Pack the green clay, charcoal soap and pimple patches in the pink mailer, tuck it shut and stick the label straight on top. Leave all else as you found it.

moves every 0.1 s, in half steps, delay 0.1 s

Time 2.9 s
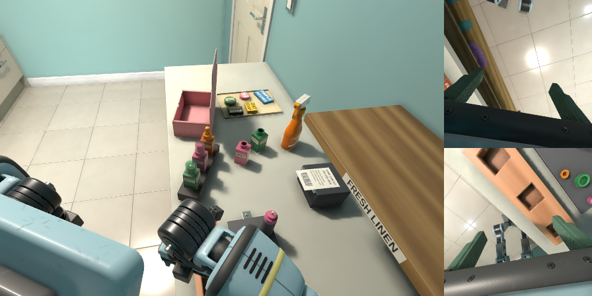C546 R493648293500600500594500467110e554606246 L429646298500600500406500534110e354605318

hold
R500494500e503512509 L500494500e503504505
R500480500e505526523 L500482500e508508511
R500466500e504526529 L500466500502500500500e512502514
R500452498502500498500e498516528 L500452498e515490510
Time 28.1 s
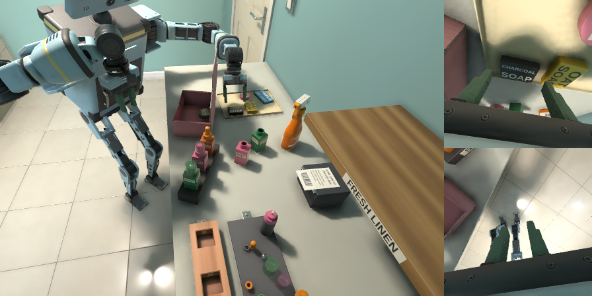C546 R431624410500600500445500416030e361590385 L525672492508587452599500517084e491626591

L505538481508500501500
L504528486
L501518494
L500506498
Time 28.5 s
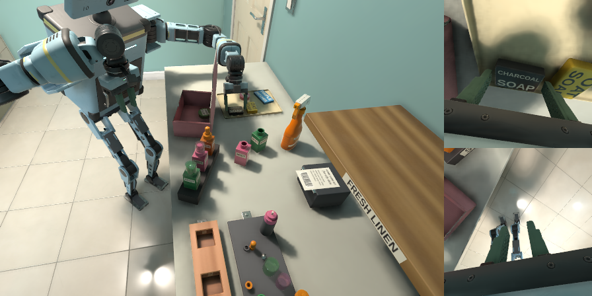C546 R431624410500600500445500416030e361590386 L526680488507591458599500517084e493628583

hold
L498500500500500500480
hold
hold
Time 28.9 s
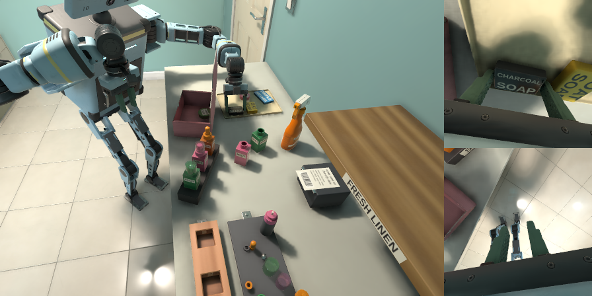C546 R431624410500600500445500416030e360590386 L526681487507591458599500517073e493628583

hold
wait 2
L500482502
L501462506504498503500
L501442533513486518500
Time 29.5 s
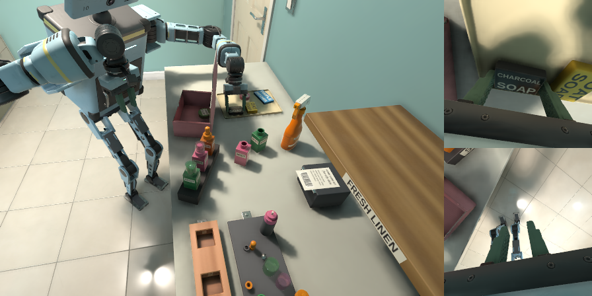C546 R431624410500600500445500416030e360590385 L526680488507591458599500517073e493628583

L496438564525474534500
L491438582541466549500
L484444589554462559500
L476442589560460560500e508458449
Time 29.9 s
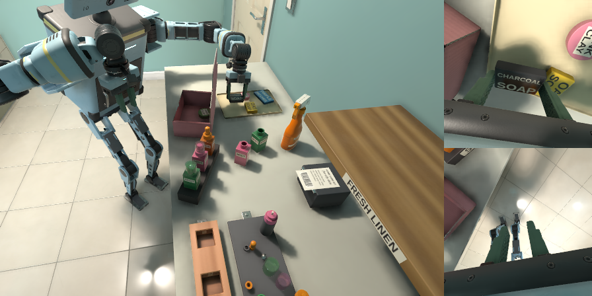C546 R431624410500600500445500416030e360590386 L525667499492597475593517534073e493621581

L470442590563460552500e505454456
L467444584555466537500e498452484
L468450574545470521500e495450507
L467456570539472510500e492446525
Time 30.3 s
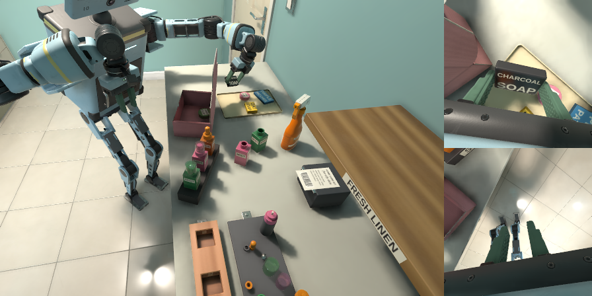C546 R431624410500600500445500416030e360590386 L520656518459591509570525567073e494612574

L458458562531472497500e481438556
L445460558521470481500e475446585
L432464548513470470500
L424474521502472460500
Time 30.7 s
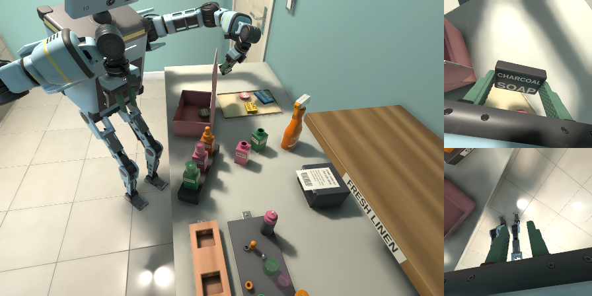C546 R431624410500600501445500416030e361590386 L511646531458588520553506584073e491600586

L420482494495472455500
L419494463491472452500
L417504433486472449500
L423514407483474453500e505468466
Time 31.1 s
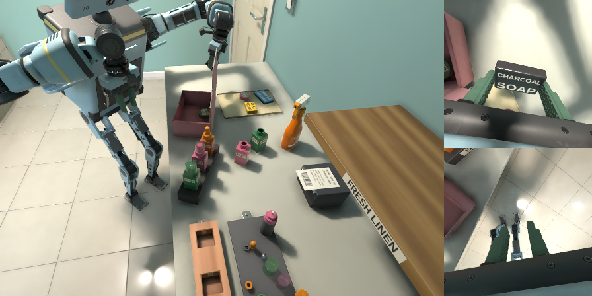C546 R431624410500600500445500416030e361590386 L494643532485598512534493594073e485596601

L436522393482476461500e514460425
L449528385484480471500e518462398
L458534380489484480500e519474375
L468544380492488487500e514488367
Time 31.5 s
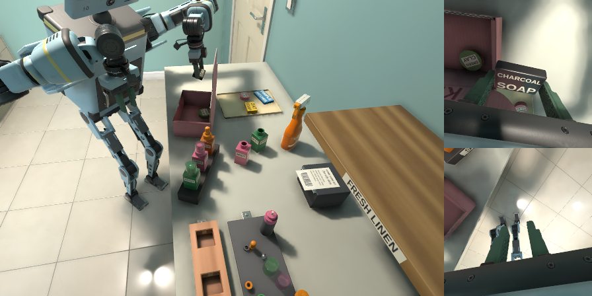C546 R431624410500600500445500416030e361590385 L479647511513599501515497599073e487588587

L478554381495492491500e507502363
L486570395497494495500e504518381
L493588414496496497500
L500598445498498498500
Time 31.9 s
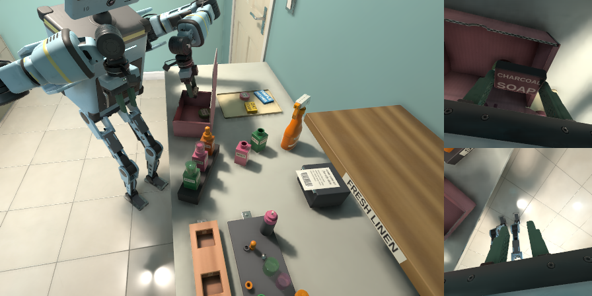C546 R431624410500600500445500416030e361590386 L473659487520598500507499600073e489588559

L502592474
L501570492
L500550498498500500510e504526488
L500530500498500500509e501510494
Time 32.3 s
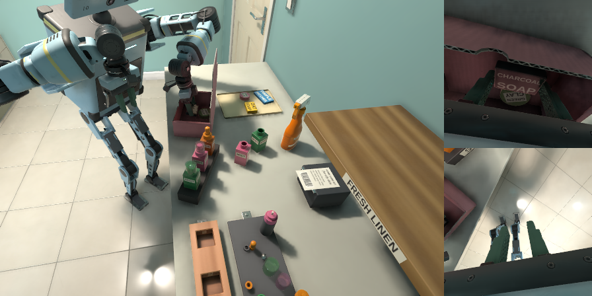C546 R431624410500600500445500416030e361590386 L473677480521598499506500600073e490598549

hold
hold
hold
hold
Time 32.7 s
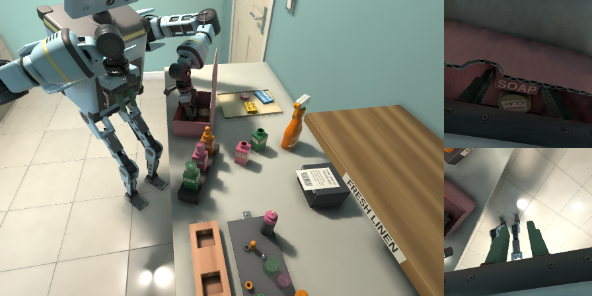C546 R431624410500600500445500416030e360590386 L473681480521598498506500600082e490599548

hold
hold
L500484500
L500462500
L499434504500508500500
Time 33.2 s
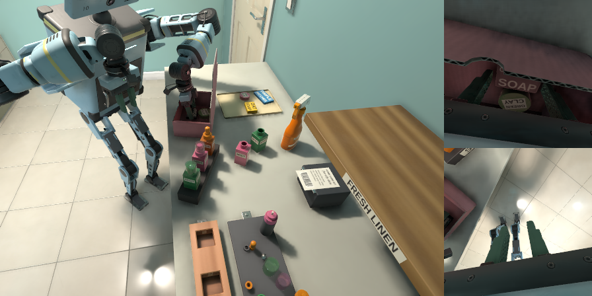C546 R431624410500600500445500416030e360590385 L473679480521598498506500600082e490599548

L500414512502516502500
L503402531500524502500
L508402552500532502500e495454586
L516420577500540502500
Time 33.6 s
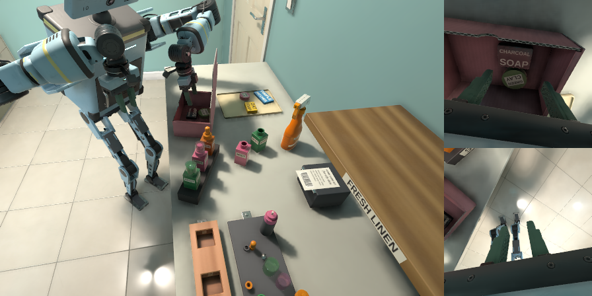C546 R431624410500600501445500416030e360590386 L474660484520598495520501598082e490591556

L526442595500544502500
L537470605500544500500
L548488607500542500493
L561504601500540500500
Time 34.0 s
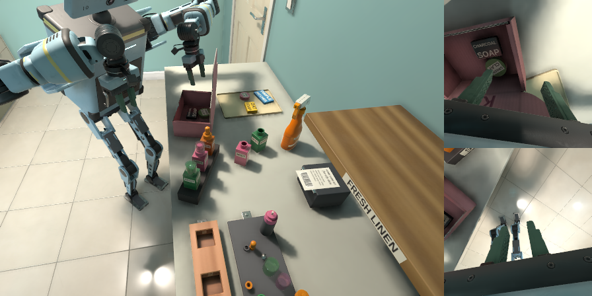C546 R431624410500600501445500416030e360590385 L480649505517598488550501587082e488590583

L571516592498540500500e466554614
L583526580498538498500e465550594
L593530569498534498500e469542568
L601534554500528498500
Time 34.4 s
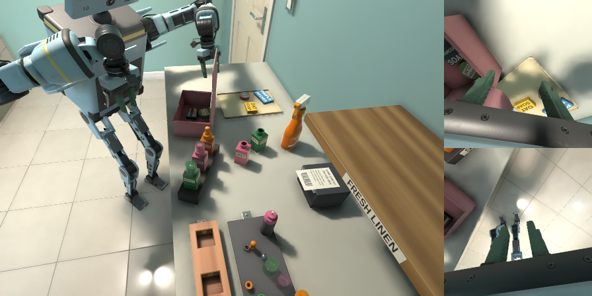C546 R431624410500600500445500416030e361590385 L497652524514597482572502569075e482602609

L607536539501526496500
L613534526499524496500
L617530514499520496500
L619526500499516496500
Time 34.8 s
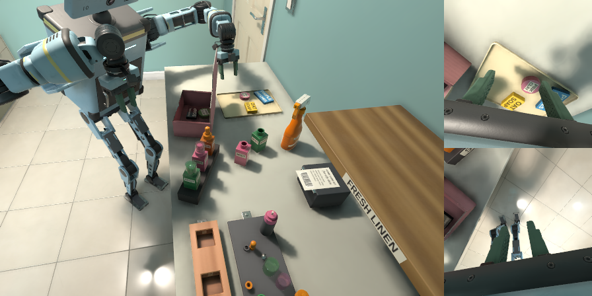C546 R431624410500600500445500416030e360590386 L521660532512597479584502555075e480607614

L619522490500514498500e533496440
L620518482500512498500e538494423
L619514476499508496500e540500411
L608512472499506496500e537506405
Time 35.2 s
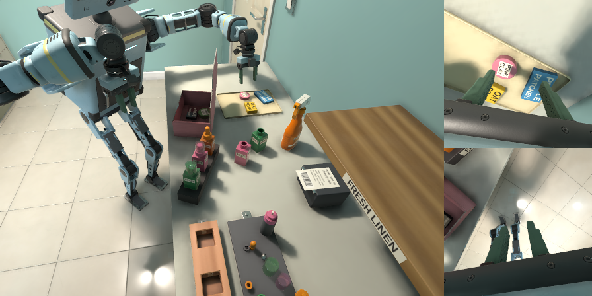C546 R431624410500600500445500416030e361590385 L546664530511597477589501546075e486607602

L591514474500504498500
L561516475500504498500
L531518481
L512510488
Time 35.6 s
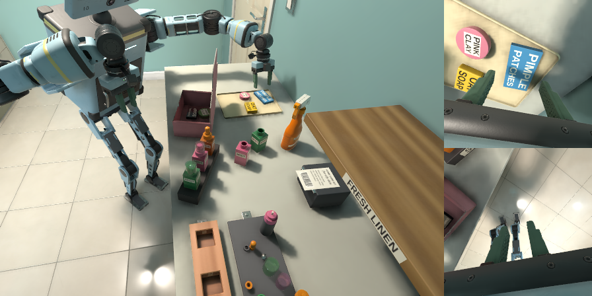C546 R431624410500600500445500416030e361590386 L563668525511597477590500543075e493610583

L505504495
hold
hold
hold
hold
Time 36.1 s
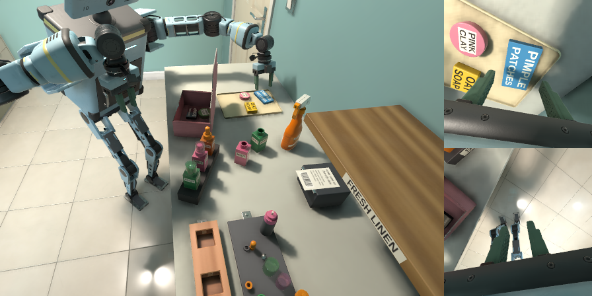C546 R431624410500600500445500416030e361590386 L564669524511597477590500543075e493611581

L503514496
L505530493
L508544489
L508548487
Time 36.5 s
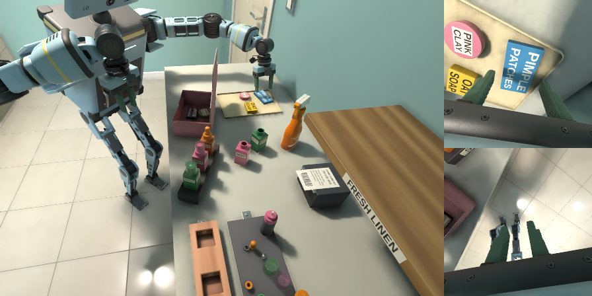C546 R431624410500600500445500416030e360590385 L565673524511597477590500543075e494613579

L506544489
L505532493
L503516496
hold
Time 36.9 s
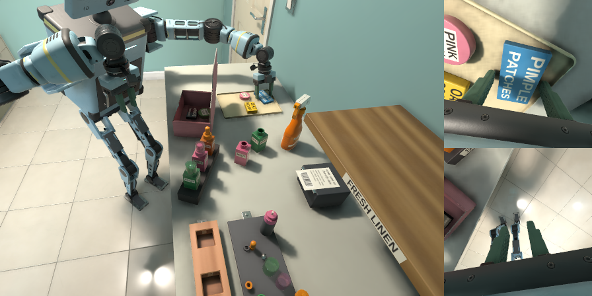C546 R431624410500600500445500416030e361590385 L566682521511597477590500543075e494618575

hold
L500500500500500500482
hold
hold
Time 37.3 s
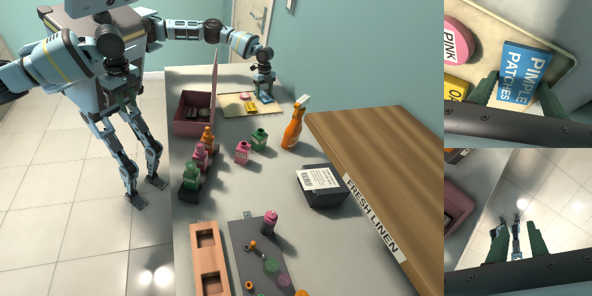C546 R431624410500600500445500416030e360590386 L566682521511597477590500543061e494618575

hold
hold
L500500500500500500495
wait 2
L500482500
L495462503e498474512
L477444517
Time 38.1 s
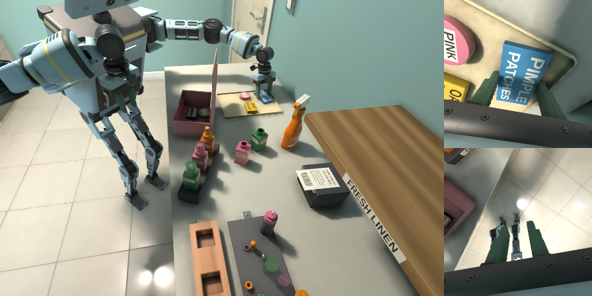C546 R431624410500600500445500416030e361590385 L566681521511597477590500543060e494617575

L452436533500498500500
L431440544
L414448545500498502500
L403456542499496504500e460480599
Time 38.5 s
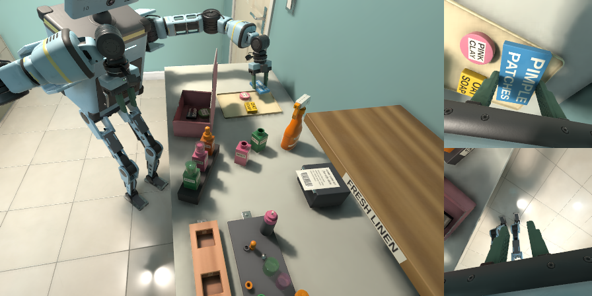C546 R431624410500600500445500416030e361590385 L557668527512596477590499544060e491609590

L391460536500494502500e455486594
L382464530502492502500e452498588
L379466526501492504500e456504574
L378470516501490504500
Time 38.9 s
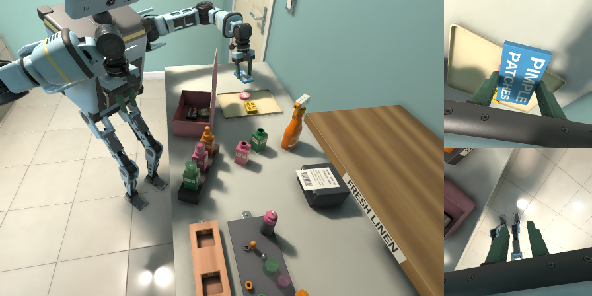C546 R431624410500600501445500416030e361590385 L534659536513597477588499548060e481607611

L376474505501488504500
L376476491502484502500
L378480479502482502500
L382482462501480504500
